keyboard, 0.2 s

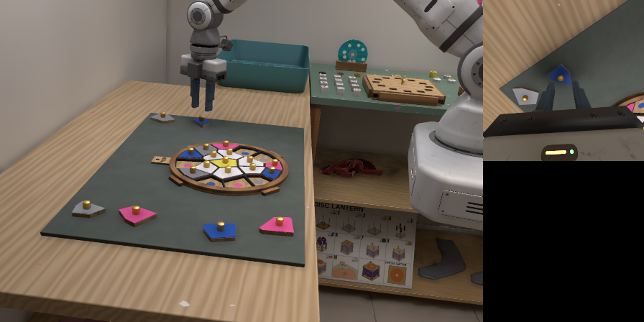R -75 383 1255, 0 100 0, 83 0 -55, 32. Camera 447, 3 39 92, 100 -7 0

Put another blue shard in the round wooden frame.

> f8 w7
